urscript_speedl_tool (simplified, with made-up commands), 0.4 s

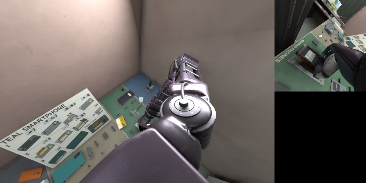R 48 680 152, 0 100 0, -72 0 -69, 18, tips 14 17 89, 14 58 90, 5 36 62, -9 34 55, -18 33 49. Base. Camera 708, 0 84 55, 100 0 0

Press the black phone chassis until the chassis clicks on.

speedl(in_tool([0.000, 0.000, 0.009, 0.00, 0.00, 0.00]), a=5)
rq_move(215)
set_thumb([0.002, 0.003, 0.002])
set_index([0.000, 0.000, 0.000])
set_middle([0.000, 0.000, -0.010])
set_ring([0.000, 0.000, -0.006])
set_little([-0.001, -0.001, -0.004])
set_base([0.000, 0.000, 0.000])
